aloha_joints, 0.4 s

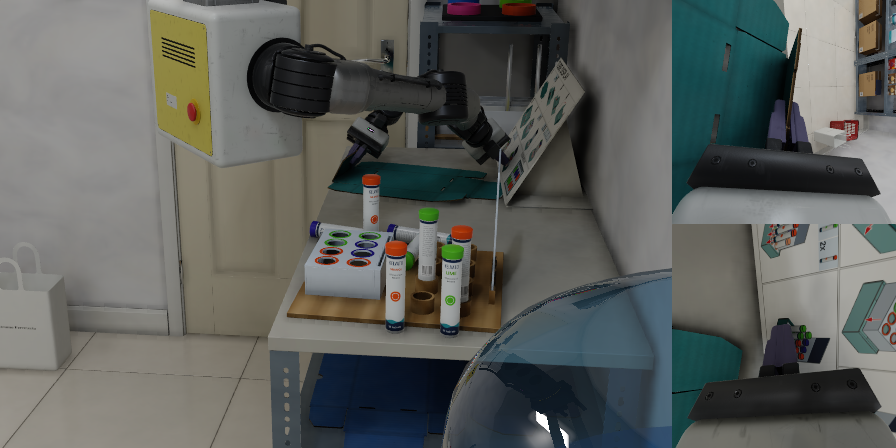R joints 79 -7 -111 40 46 -40 9, 759 59 911, 76 8 -65, 63 -37 69, 0. L joints 74 40 -99 75 117 -104 -99, 464 279 893, -75 -13 -65, -52 72 46, 3. Torso joints 360. Base. Camera -741 -1607 1528, 49 80 -34, 85 -52 0
[1.297, 0.707, -1.734, 1.302, 2.049, -1.817, -1.728, 0.03, 1.375, -0.124, -1.936, 0.695, 0.809, -0.703, 0.161, 0.00, 0.360, 0.000, 0.000, 0.000]

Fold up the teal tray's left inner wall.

[1.288, 0.715, -1.741, 1.327, 2.043, -1.813, -1.717, 0.00, 1.368, -0.122, -1.938, 0.664, 0.809, -0.682, 0.145, 0.05, 0.360, 0.000, 0.000, 0.000]
